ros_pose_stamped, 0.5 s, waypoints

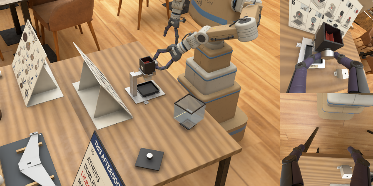R 260 -121 81, 19 0 -98, -1 100 0, 120, tips 0 -69 146, 0 68 146. L 541 205 172, 71 -37 -60, -2 -86 51, 30, tips 0 27 146, 0 -20 146. Base. Camera 1273 1507 1171, -34 -70 -63, -90 45 -1
right_pose: {position: {x: 0.2601, y: -0.1212, z: 0.0807}, orientation: {x: -0.006, y: 0.995, z: 0.001, w: 0.096}}
right_gripper: {position: 0.1203}
right_thumb: {thumb_x: 0.0000, thumb_y: -0.0686, thumb_z: 0.1463}
right_index: {index_x: 0.0000, index_y: 0.0682, index_z: 0.1462}
left_pose: {position: {x: 0.5411, y: 0.2046, z: 0.1723}, orientation: {x: 0.891, y: 0.091, z: 0.371, w: 0.246}}
left_gripper: {position: 0.0302}
left_thumb: {thumb_x: 0.0000, thumb_y: 0.0269, thumb_z: 0.1456}
left_index: {index_x: 0.0000, index_y: -0.0199, index_z: 0.1462}
base: {forward: 0.0000, left: 0.0000, turn_left: 0.000}

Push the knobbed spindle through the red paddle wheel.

right_pose: {position: {x: 0.2603, y: -0.1215, z: 0.0807}, orientation: {x: -0.007, y: 0.995, z: 0.001, w: 0.096}}
right_gripper: {position: 0.1204}
right_thumb: {thumb_x: 0.0000, thumb_y: -0.0686, thumb_z: 0.1464}
right_index: {index_x: 0.0000, index_y: 0.0683, index_z: 0.1462}
left_pose: {position: {x: 0.5418, y: 0.2047, z: 0.1726}, orientation: {x: 0.891, y: 0.091, z: 0.370, w: 0.246}}
left_gripper: {position: 0.0370}
left_thumb: {thumb_x: 0.0000, thumb_y: 0.0319, thumb_z: 0.1456}
left_index: {index_x: 0.0000, index_y: -0.0243, index_z: 0.1463}
base: {forward: -0.0002, left: -0.0002, turn_left: 0.000}
